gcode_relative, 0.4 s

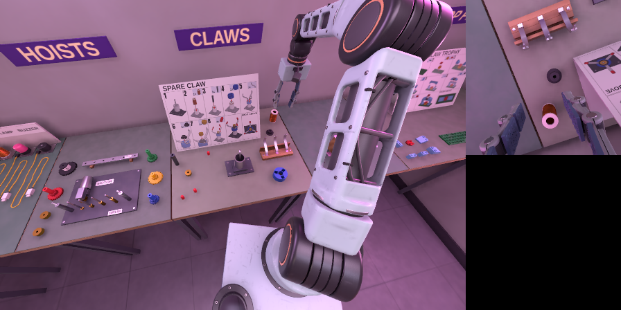R 622 -13 1033, -1 0 -100, -23 97 0, 58. Camera -9 143 1520, 56 6 -83, 11 -99 0

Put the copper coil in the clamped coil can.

G91 G1 X66.6 Y9.5 Z-53.0 A-0.1 B-0.2 C3.7 S57.6
